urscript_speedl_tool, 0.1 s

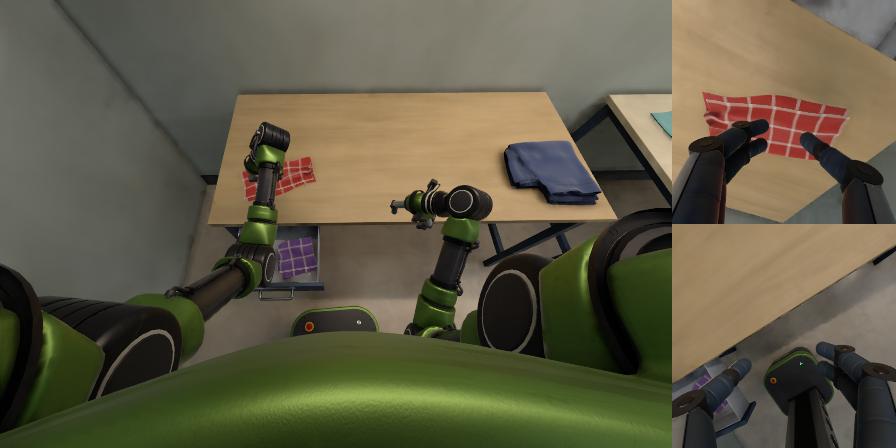R 226 674 339, -2 98 20, 90 10 -42, 70, tips 0 -44 145, 12 42 146, -12 43 147. L -244 723 521, -2 97 24, -94 6 -33, 34, tips 0 26 146, 12 -25 147, -12 -25 147. Base. Camera 1661, 0 91 42, 100 0 0

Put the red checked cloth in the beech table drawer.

speedl(in_tool([0.006, 0.005, 0.000, 0.00, 0.00, 0.00]), a=5) # right
rq_move(113) # right
set_thumb([0.000, 0.000, 0.000]) # right
set_index([0.000, 0.000, 0.000]) # right
set_middle([0.000, 0.000, 0.000]) # right
speedl(in_tool([-0.168, -0.064, -0.001, -0.11, 0.43, 0.16]), a=5) # left
rq_move(187) # left
set_thumb([0.000, 0.000, 0.000]) # left
set_index([0.000, 0.000, 0.000]) # left
set_middle([0.000, 0.000, 0.000]) # left
set_base([0.000, 0.000, 0.00])
